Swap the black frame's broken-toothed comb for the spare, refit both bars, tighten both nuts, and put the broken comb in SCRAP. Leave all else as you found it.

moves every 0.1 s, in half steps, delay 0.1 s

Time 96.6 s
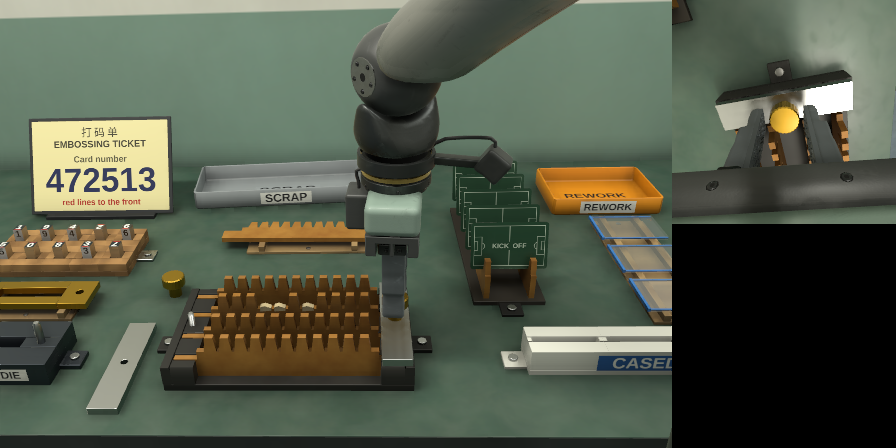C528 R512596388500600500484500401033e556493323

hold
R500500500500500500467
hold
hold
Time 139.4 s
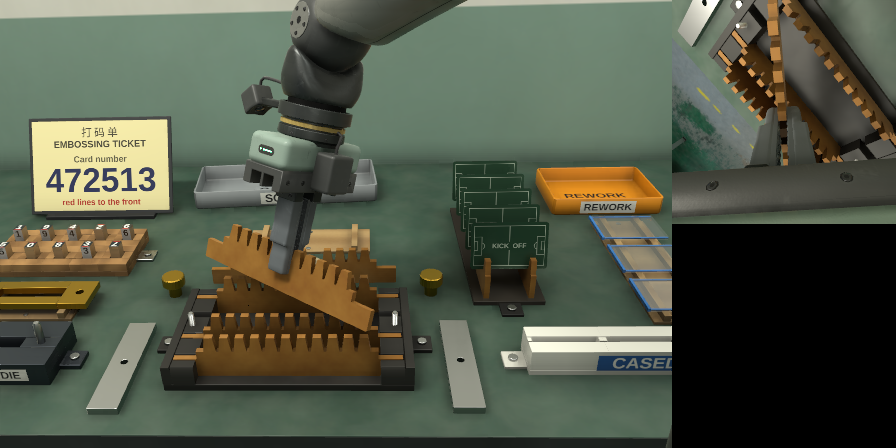C528 R485587391480595475556532576006e552499341

R508504513536430484500
R506504513533438490500
R501502510523456493500
R501500506516474496500
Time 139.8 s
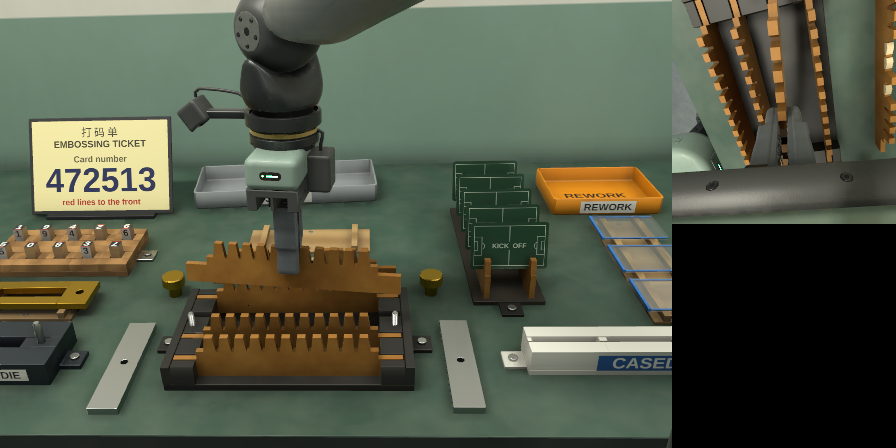C528 R486588393499600495513505599006e549499339

R500500504508488499500
hold
hold
hold
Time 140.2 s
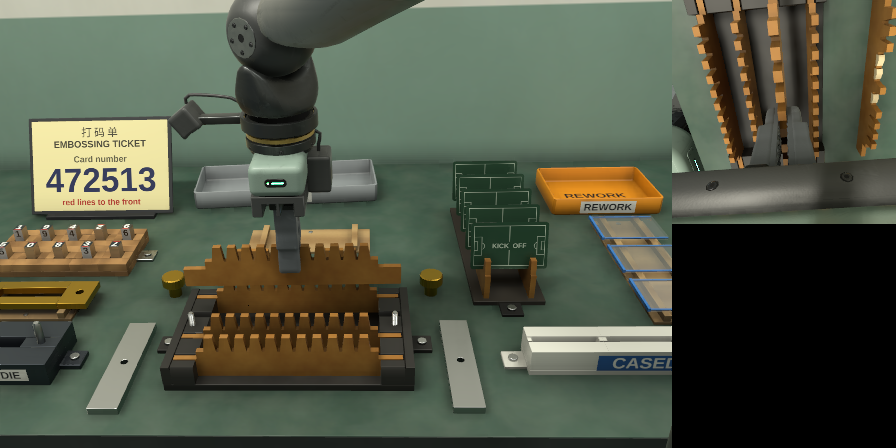C528 R486588394500600500505500600006e549498338

R500512500500500502500
R500526500
R498536500
R498538500
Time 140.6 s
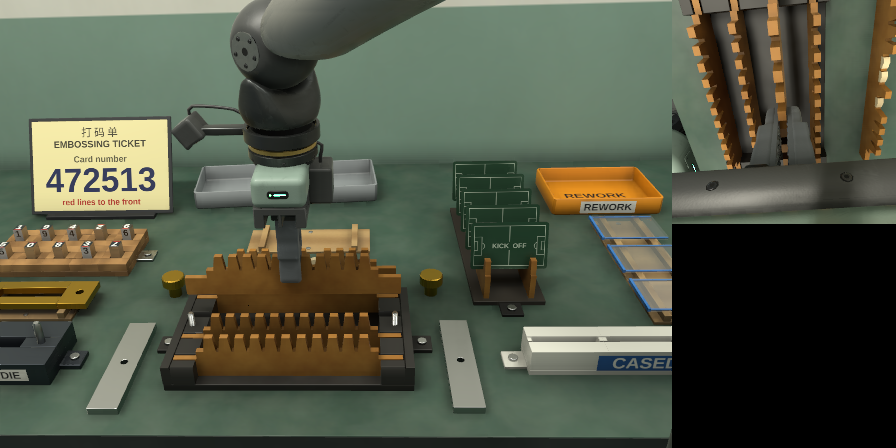C528 R486592394500600500505500600006e549498338

R500532500
R500522500
R500520500
R500522500
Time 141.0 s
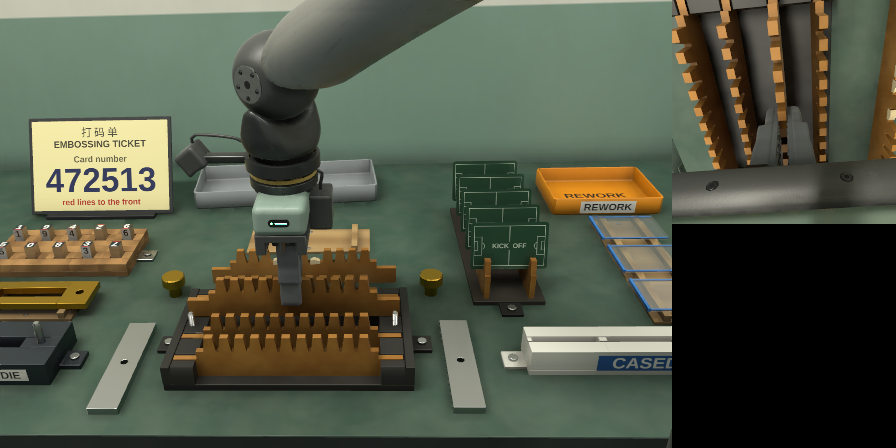C528 R486599394500600500505500600006e547500341

R500522500
R500520500
R500512500
hold
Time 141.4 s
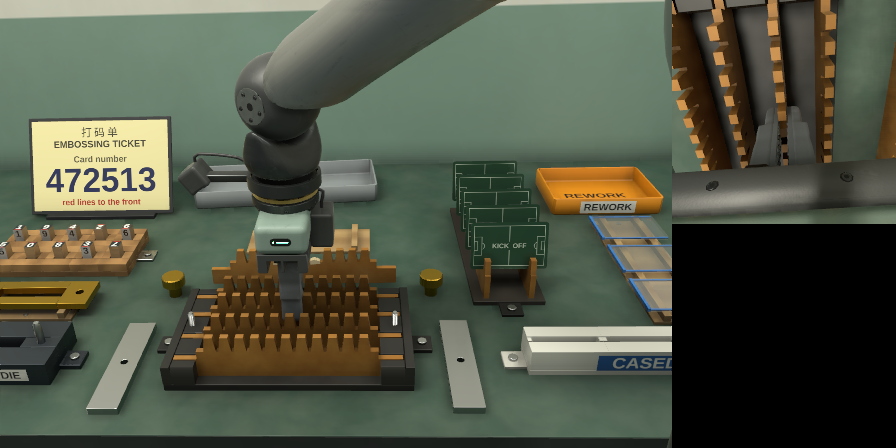C528 R486603394500600500505500600006e546501343

hold
R500504500500500500514
hold
hold
hold
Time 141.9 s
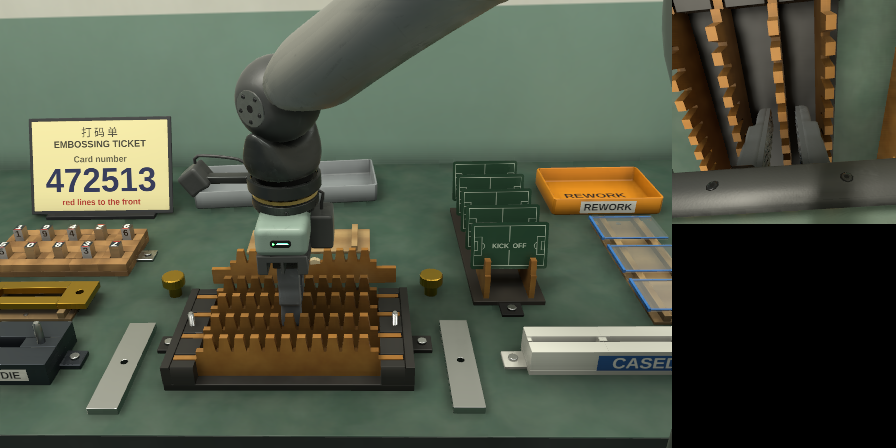C528 R486603394500600500505500600020e546501343

hold
hold
R500484500
R502468500
R506454497500506500500
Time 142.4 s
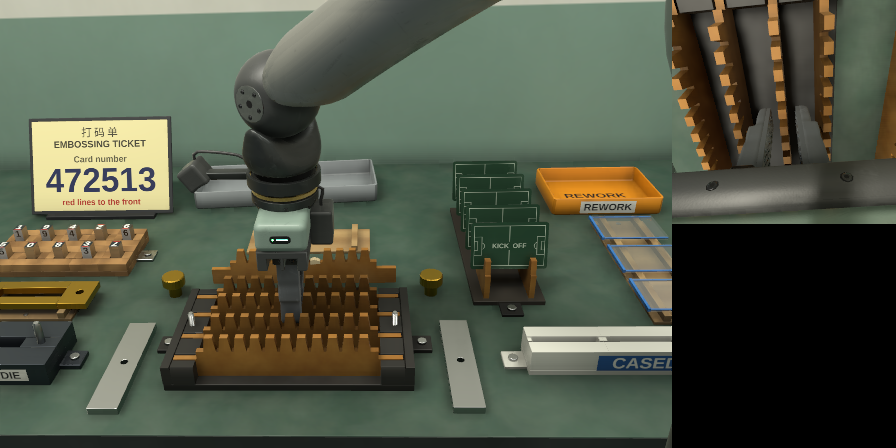C528 R486601394500600500505500600020e547500342

R513450494500516500504
R533466488500536500500
R552488482500556500505
R570498476500574500500
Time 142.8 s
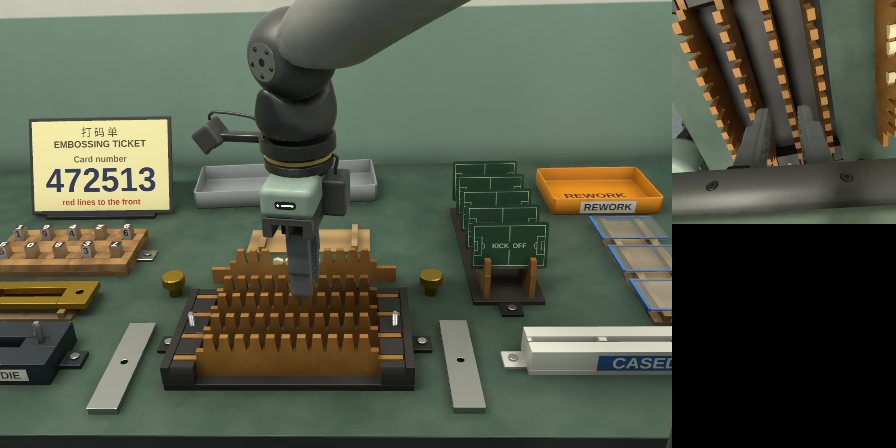C528 R491593392499600501525500597029e550497336

R583500471498588500504
R587500470498596500500
R587500468500596498505
R585500468500592498500
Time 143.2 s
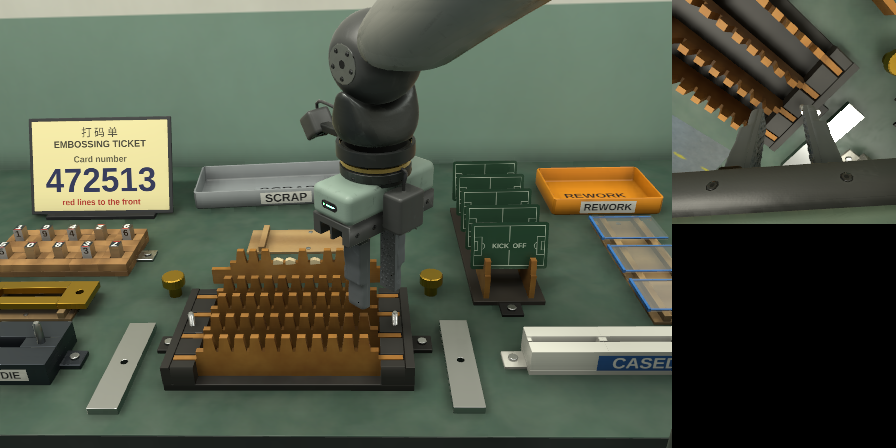C528 R509593386500600500580500560038e557493323

R579502471500588500500
R564518479498572500500
R546534483498552500500
R525538491500528498500
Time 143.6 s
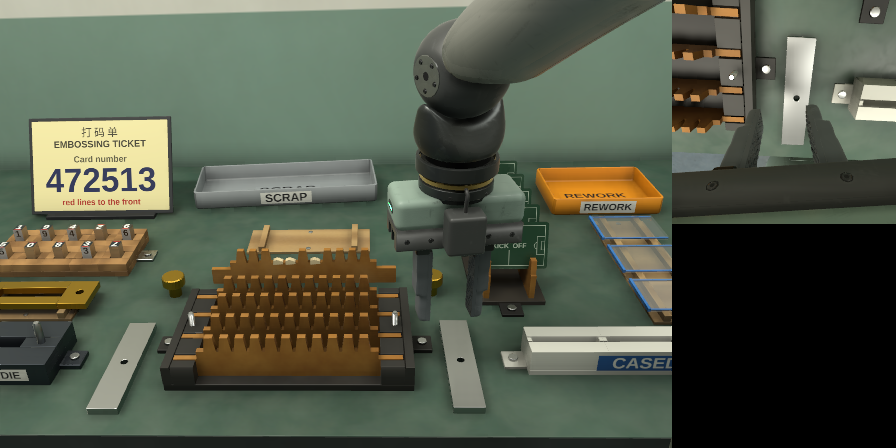C528 R525596380500600500600500504038e563492312

R511532495500510498503
R504520500
R500506500500500500500
hold
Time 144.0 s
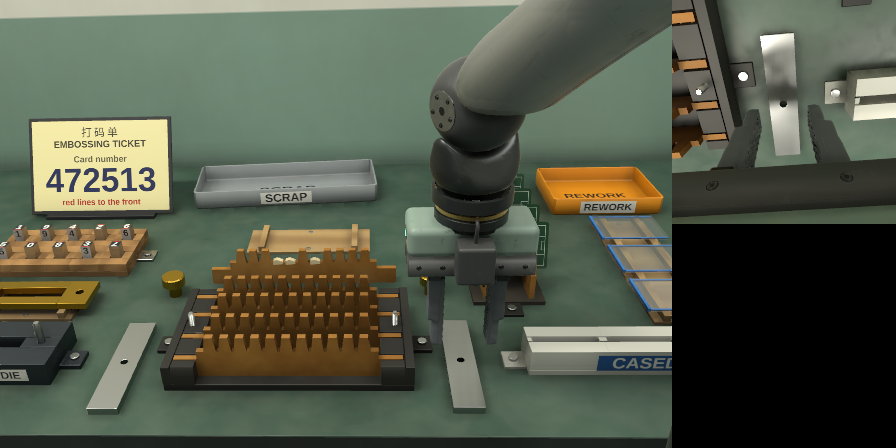C528 R527601379500600500600500495041e562492313

hold
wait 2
R500516502
R500534502
R500538502
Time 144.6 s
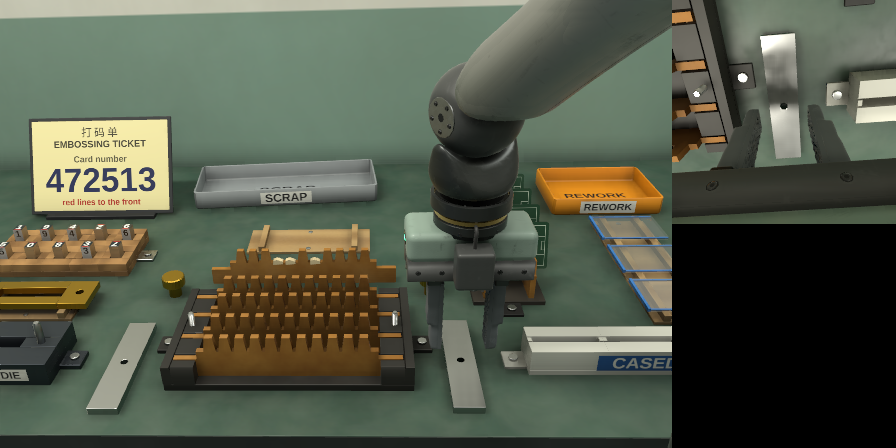C528 R527604380500600500600500496041e562492314

R500532500
R500520500
hold
hold
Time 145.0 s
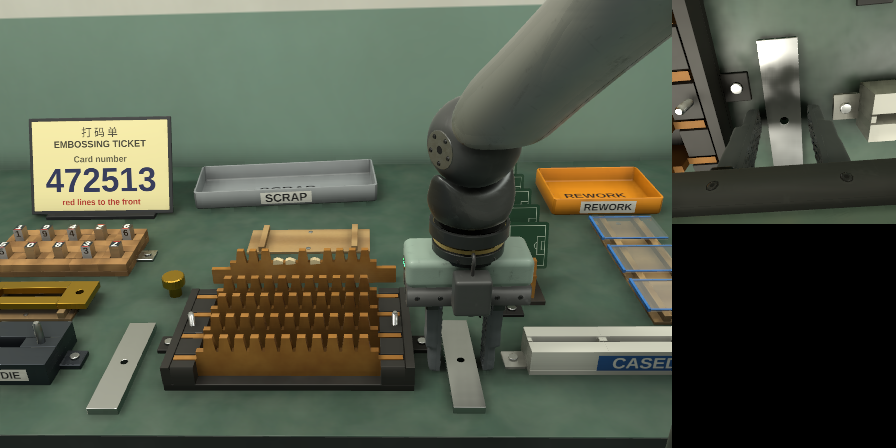C528 R527609380500600500600500496041e560492319

R500500500500502500460
hold
hold
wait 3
R500484500
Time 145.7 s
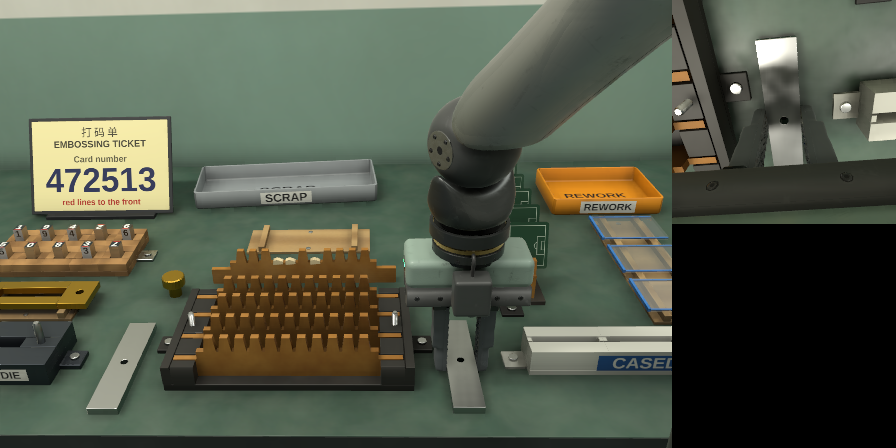C528 R527609380500600500600500495028e560492319

R500466500
R498444500
R492428505
R472436515
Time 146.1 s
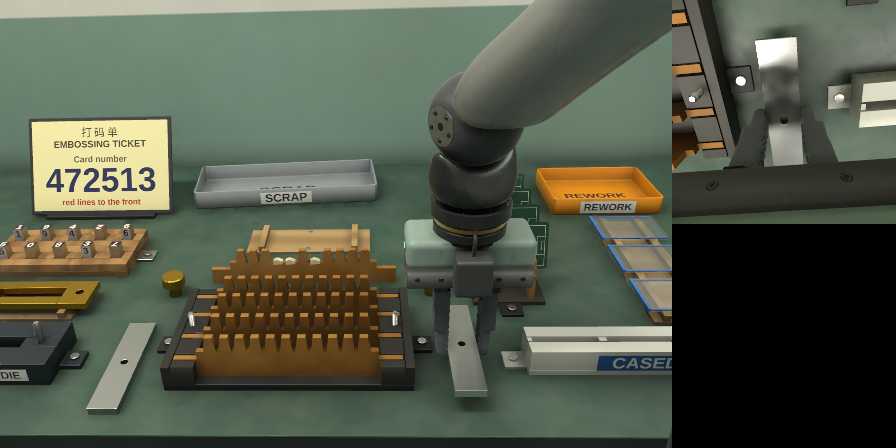C528 R527602380500600500600500495028e562492314

R451454528
R438480535
R438498535
R457514525
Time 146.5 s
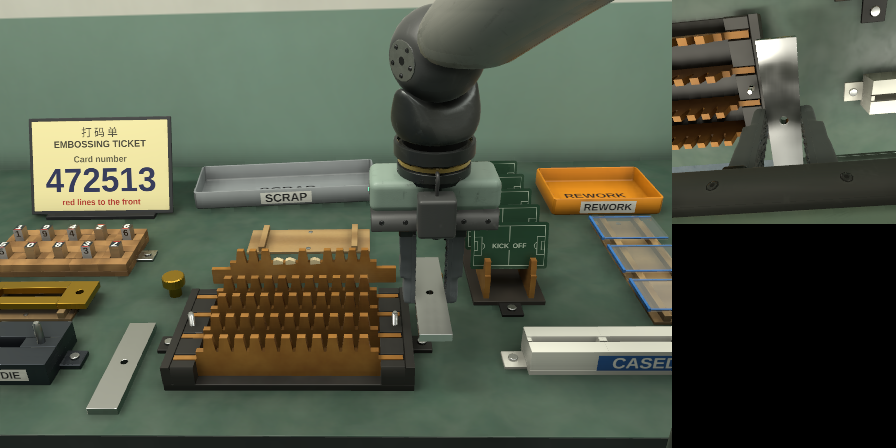C528 R518592385501600500600499495028e560492317

R481520512
R494516503
hold
hold
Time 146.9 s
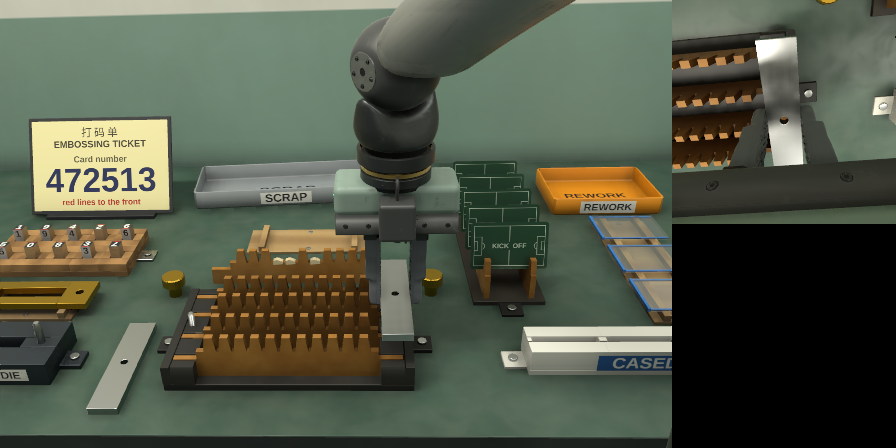C528 R512595388500600500600500495028e557493324

hold
R500508500
R500518500
R500520500
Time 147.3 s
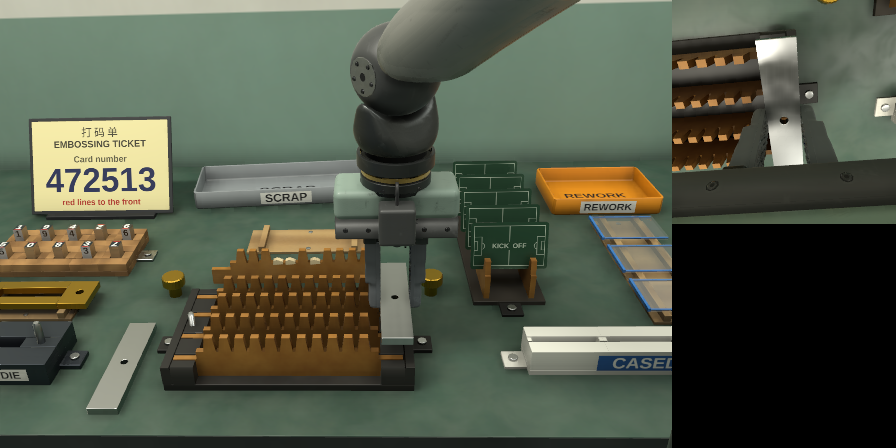C528 R512597388500600500600500495028e557493324

R500518500
R500520500
R500520500
R502512500
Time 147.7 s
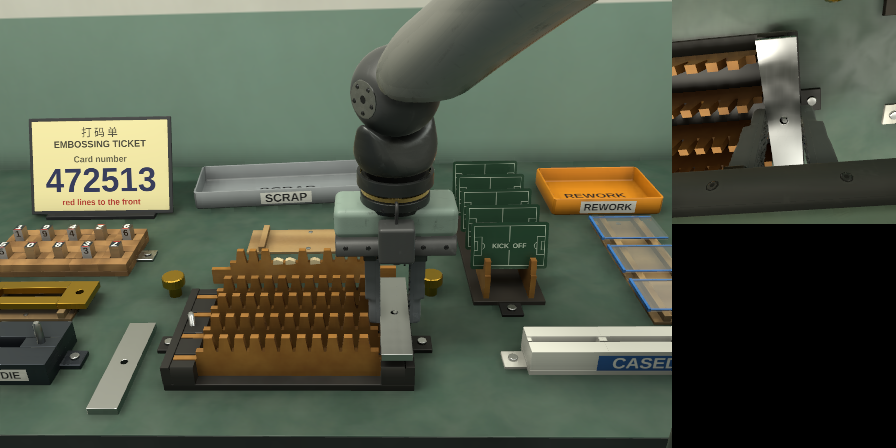C528 R512601388500600500600500495028e556494326

R502504500
hold
hold
R500500500500500502513
hold
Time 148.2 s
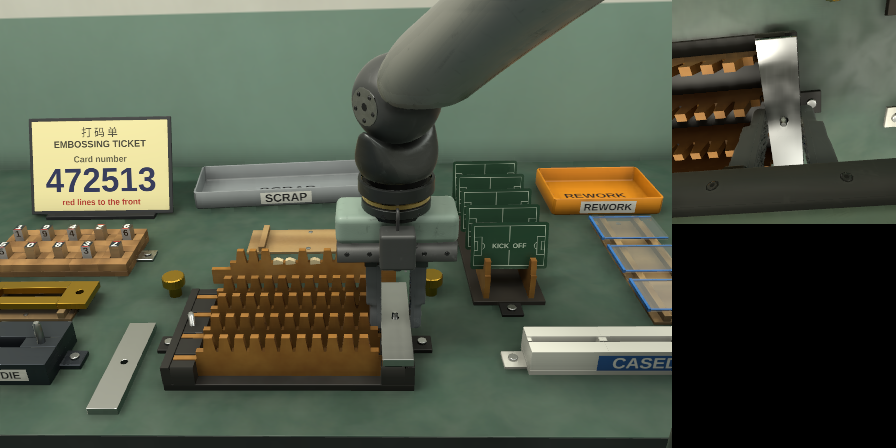C528 R512602388500600500600500495028e556494327

hold
hold
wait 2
R500484500
R498466500
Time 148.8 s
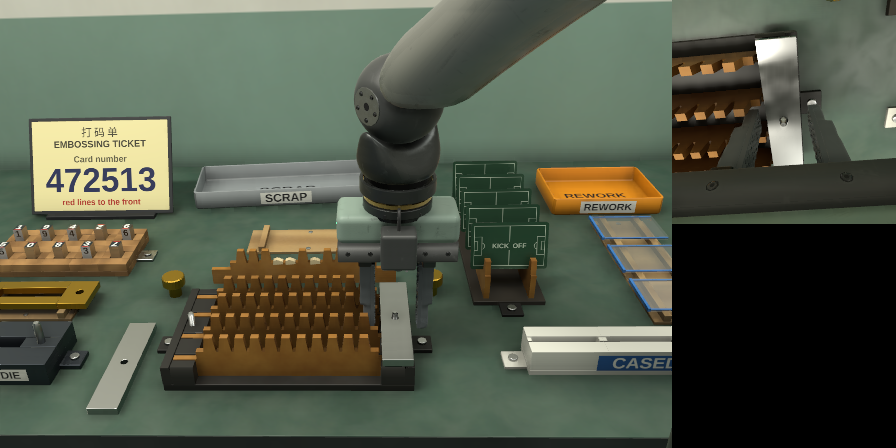C528 R512602388500600500600500495041e556494327

R488456499
R470458497
R435474495
R403492493
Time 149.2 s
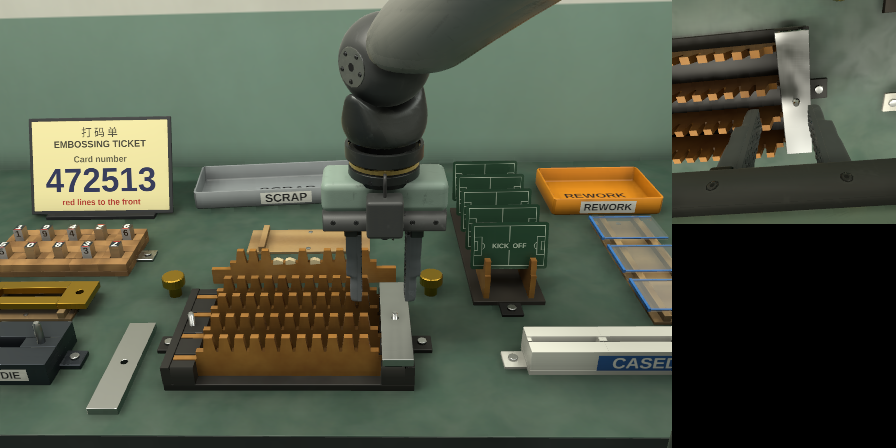C528 R507593388499600500600501495041e557493324

R380500491
R370500490
R368500491
R368500491
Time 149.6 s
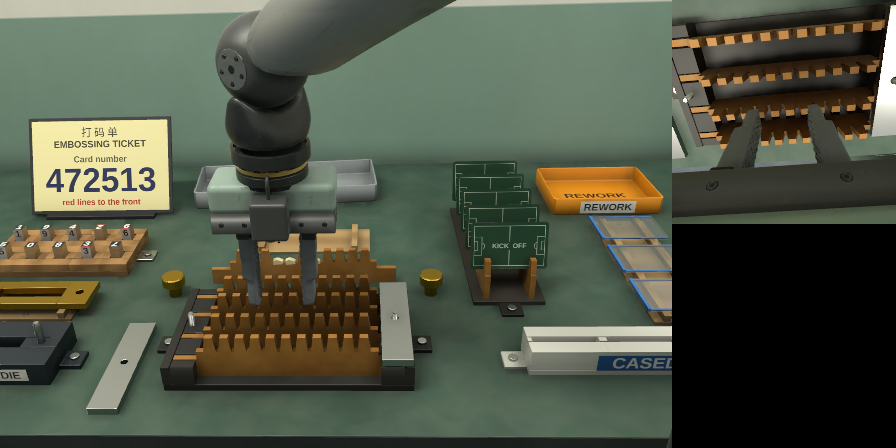C528 R480593386500600500600500495041e548497333

R368500491
R370504490
R390518492
R419532495
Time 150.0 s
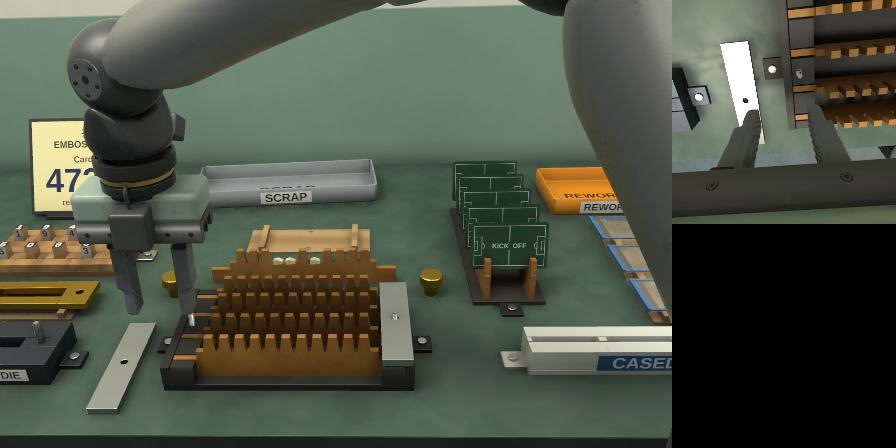C528 R452593384500600500600500495041e531506343

R453538497
R482536498
R498522500
hold
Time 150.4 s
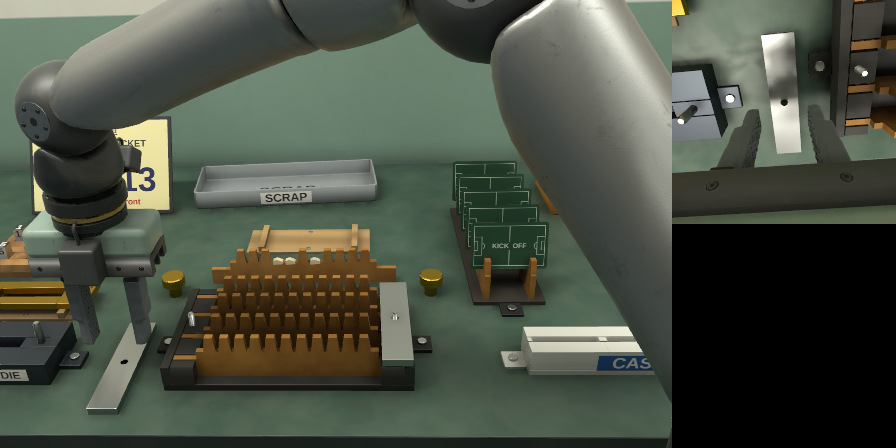C528 R443601383500600500600500495041e521513347

hold
hold
R500516502
R500532502
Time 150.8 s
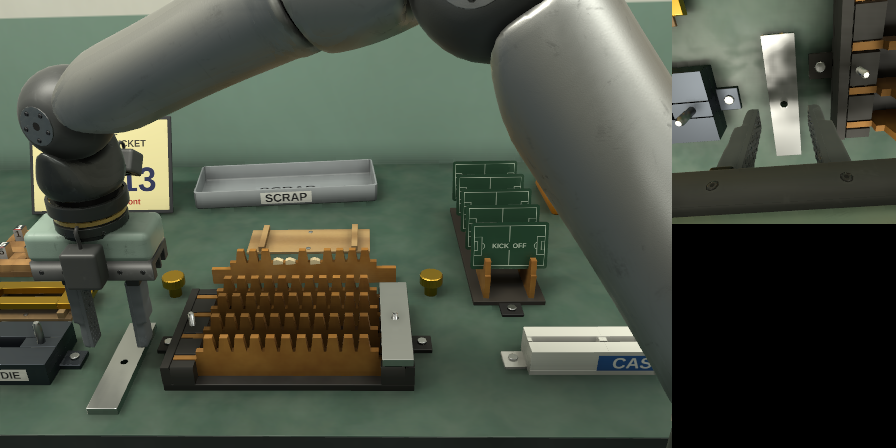C528 R443602383499600500600501495041e521513347

R500538500500500498500
R500532500
R500520500
hold
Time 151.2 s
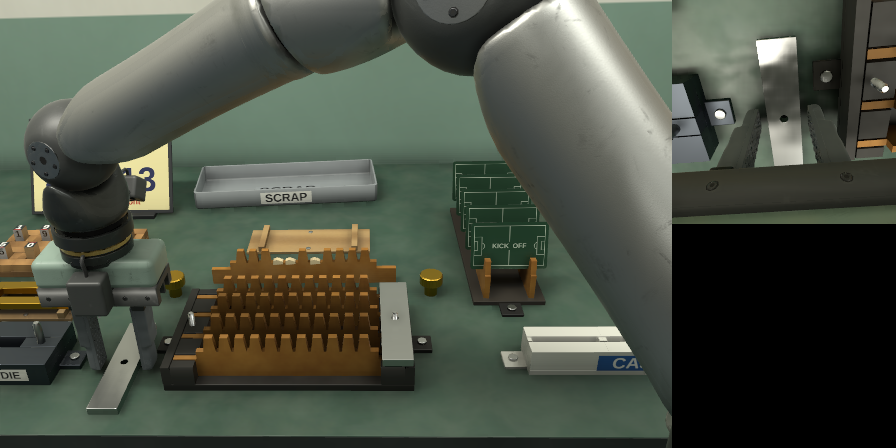C528 R443609383500600500600500495041e519515349

hold
R500500500500500500460
hold
hold
hold
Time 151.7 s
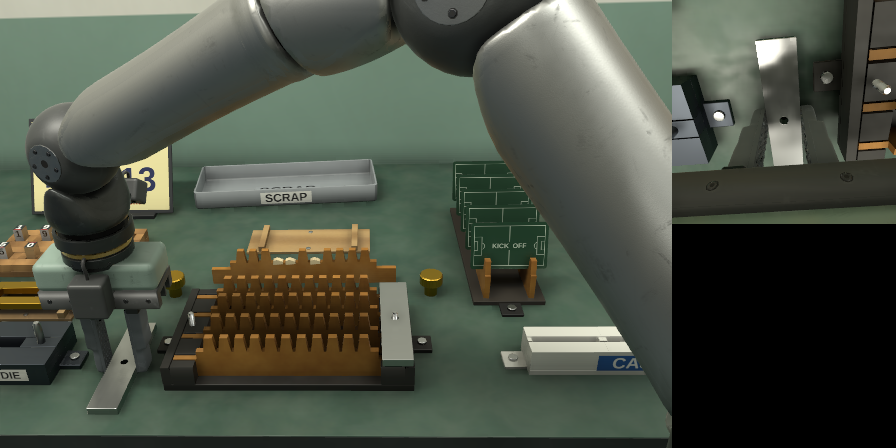C528 R443609383500600500600500495028e519515349

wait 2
R500486500
R500466500
R502442502
R509428505
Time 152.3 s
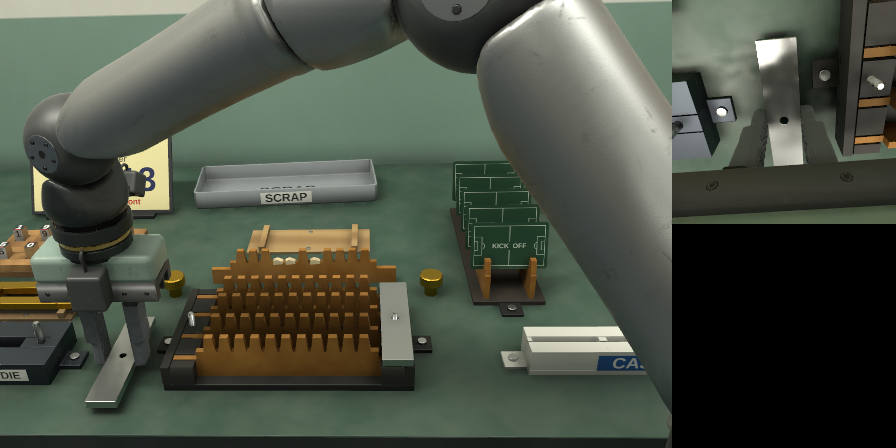C528 R443606383500600500600500495028e520514348

R532434515
R553452524
R566478531
R566498531
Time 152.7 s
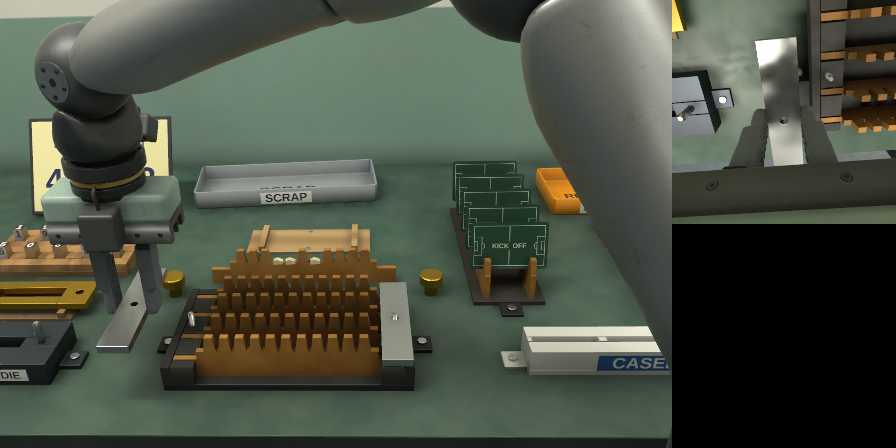C528 R450593386500600500600500495028e527509346

R547514521
R521522510
R504516504
hold
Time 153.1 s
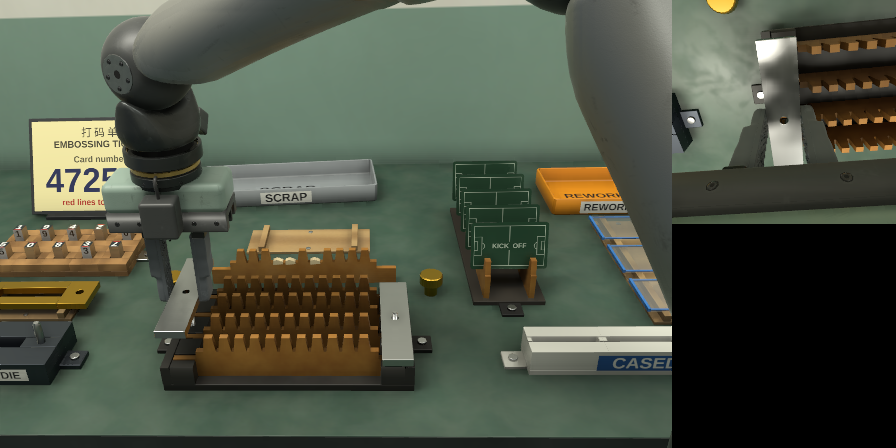C528 R460595391500600500600500495028e532507346

R500500500
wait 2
R500508500
R500516500
R500520500
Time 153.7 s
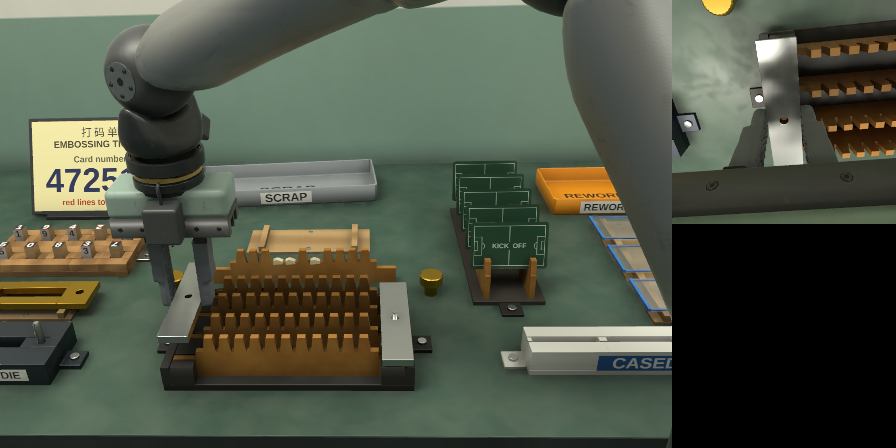C528 R460596391500600500600500495028e532507346

R500520498
R500522498
R500520500
R500512500
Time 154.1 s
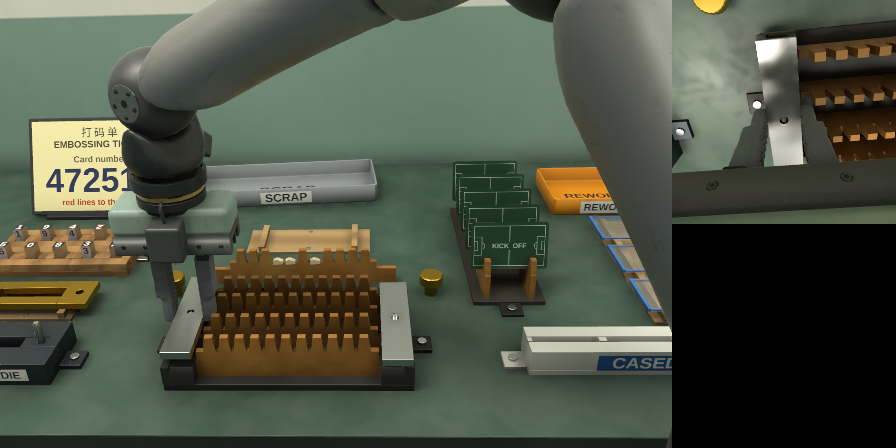C528 R460601391500600500600500495028e531508347

hold
hold
hold
R500500500500498500513
hold
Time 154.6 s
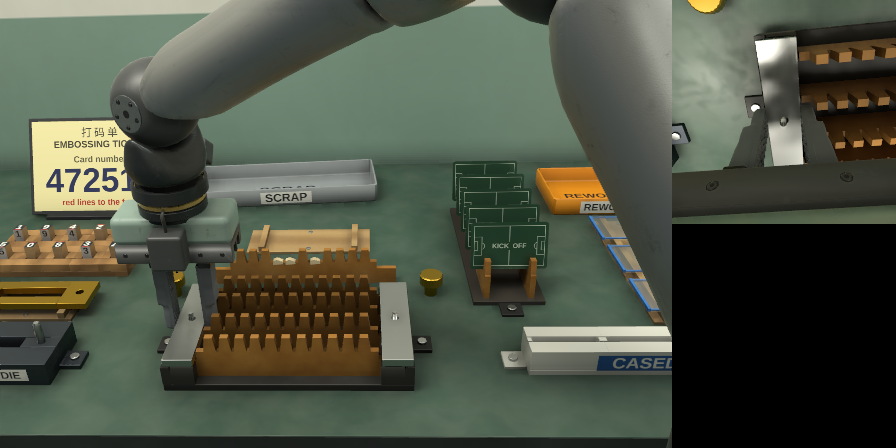C528 R460602391500600500600500495028e531508347

hold
hold
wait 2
R500482500
R500464500
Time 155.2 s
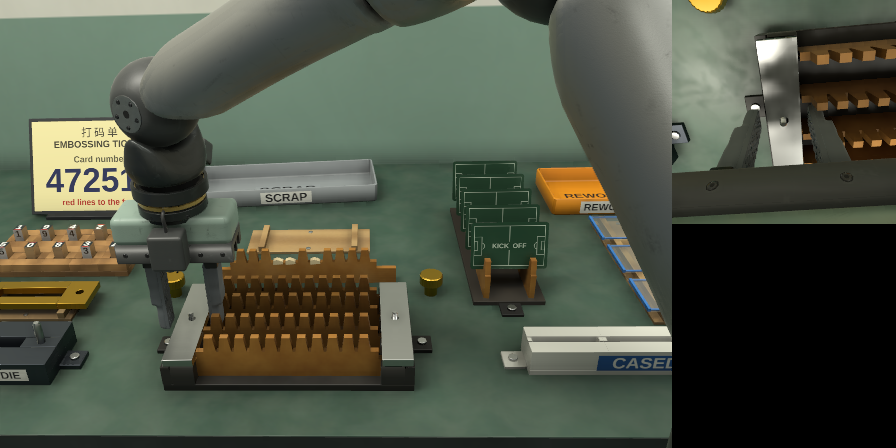C528 R460602391500600500600500496041e531508347

R498456504500492502500
R497460506500478500500
R496476515500452500500
R492492521500426500500
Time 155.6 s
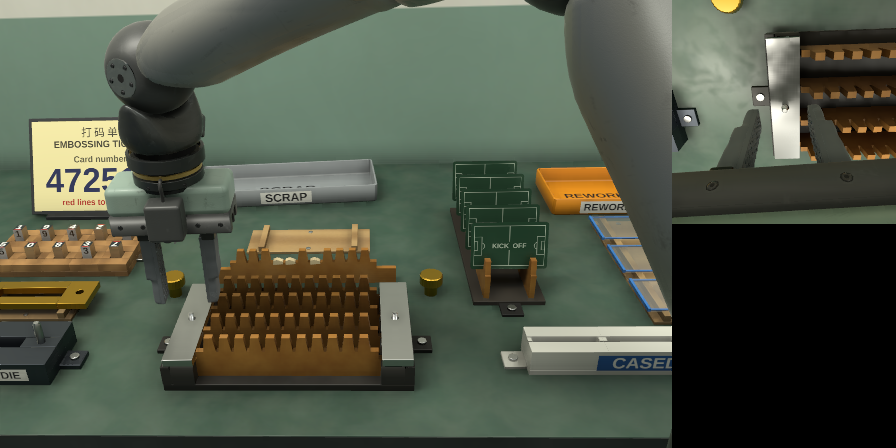C528 R460594392500600500600500503041e532507346

R489500527500408500500
R487500528500396500500
R489502529500394500500e505524544
R487502530500394500500e505526544
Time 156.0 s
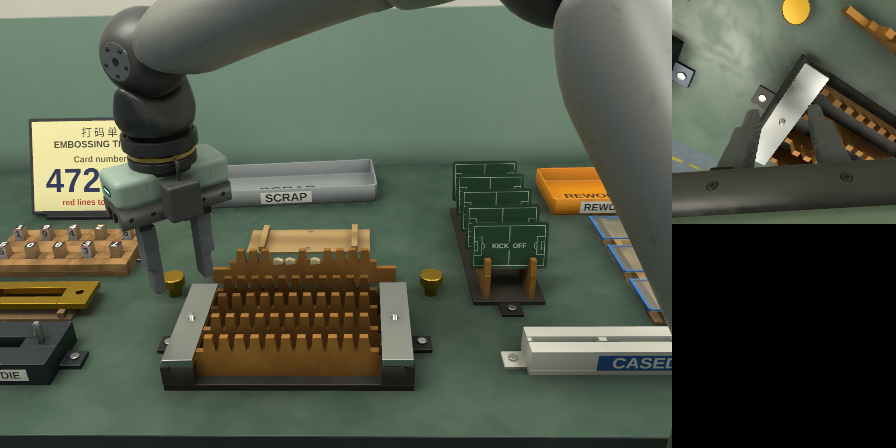C528 R457593397500600500576500564041e533510353

R487500530500392500500e502528540
R487500528500392500500e500528538
R489500529500392500500e500530536
R487500530500394500500e500532536
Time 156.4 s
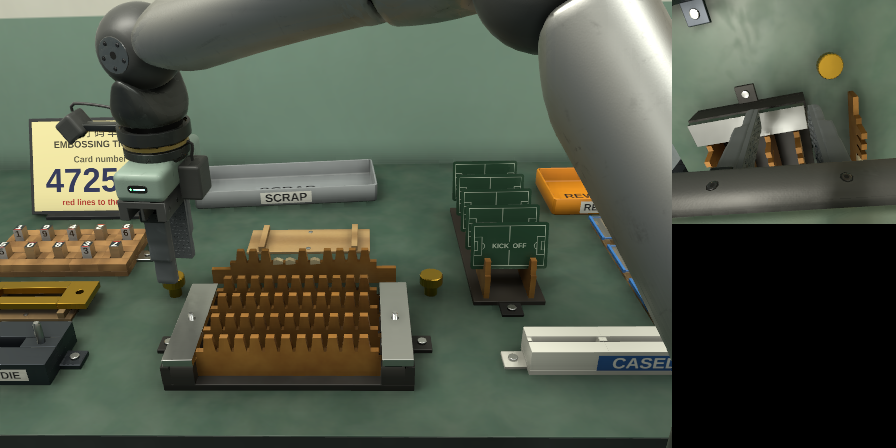C528 R455593403500600500506500600041e533516362

R487500530500394500500
R489500529500392500500
R487502528500392502500
R487502528500396502500
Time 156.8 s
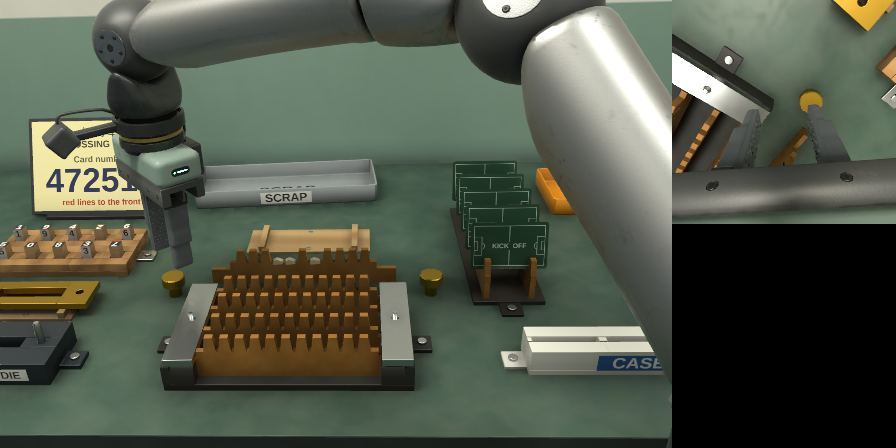C528 R452593410500600499431501572041e532524370

R491506525500412500500
R492510519500432500500
R495522511502458500500
R498530504502480500500
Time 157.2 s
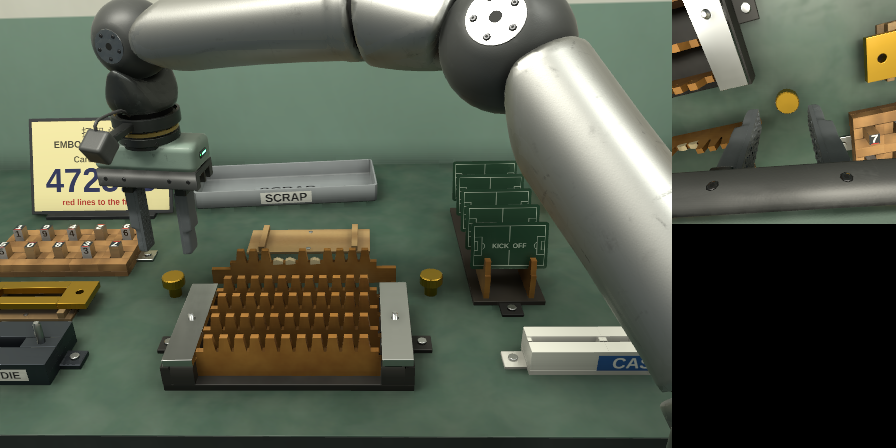C528 R450594415500600499401500514041e530531375

R498520500500492500500
hold
R500500500
hold
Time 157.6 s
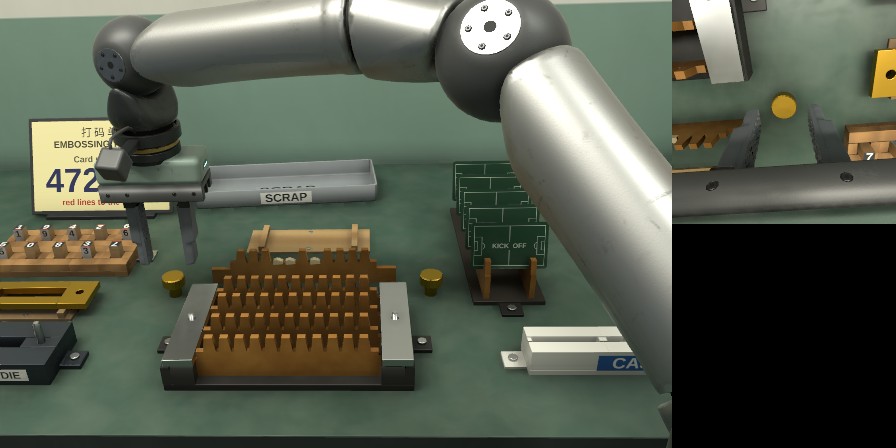C528 R449598416500600500400500505041e530532376

R500504500
R500516502
R500528502
R500534502
R500530500
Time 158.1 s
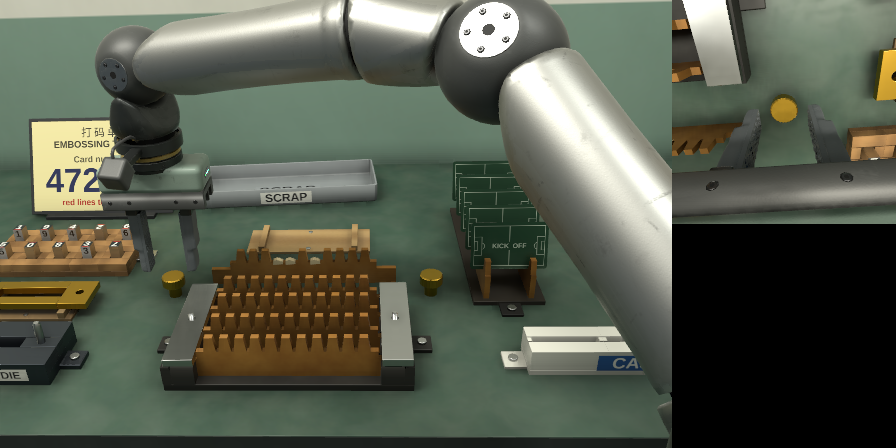C528 R450601416500600500400500505041e530533377

R502518500
R500506500
hold
R500500498500500500460
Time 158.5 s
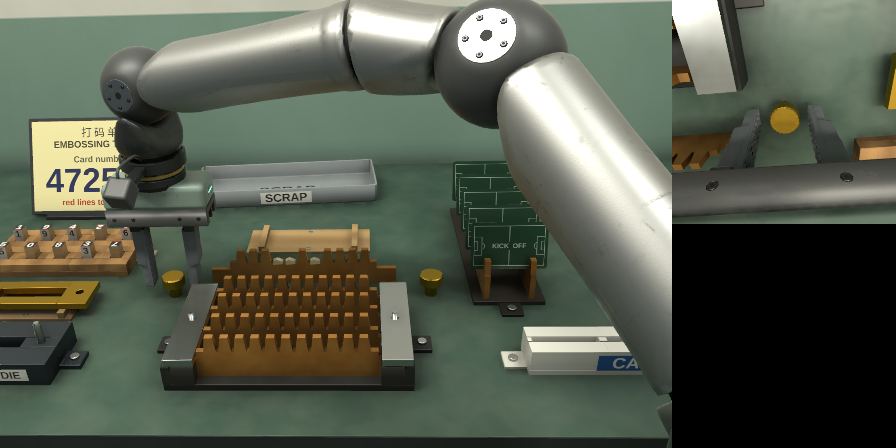C528 R450606416500600500400500505041e530534378

hold
R500500500
hold
hold
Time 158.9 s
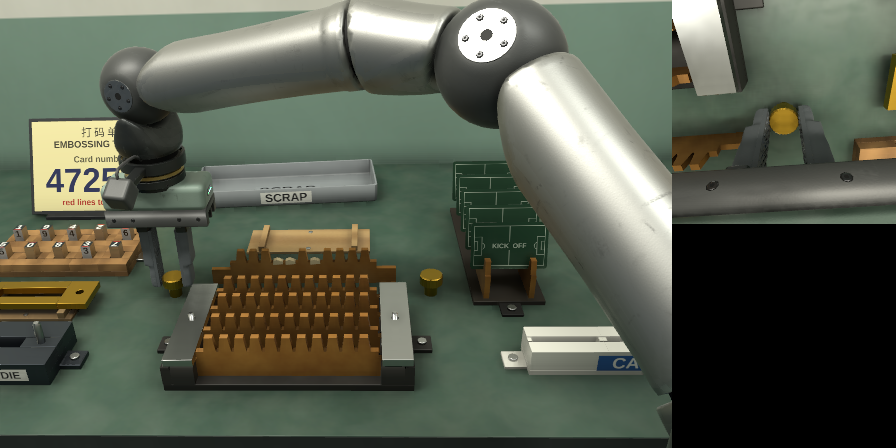C528 R450606416500600500400500505025e530534378

hold
R500482500
R500462498
R503436490500498502500
R509424477500492500500e518470484
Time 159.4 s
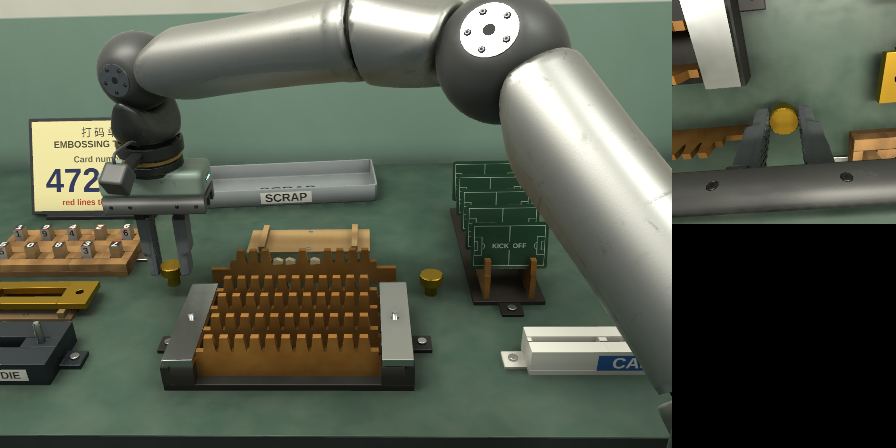C528 R450600416500600500400500505025e530533377

R524440443500484500500
R535470414500476500500
R539488403500472500500
R537500413498474498500
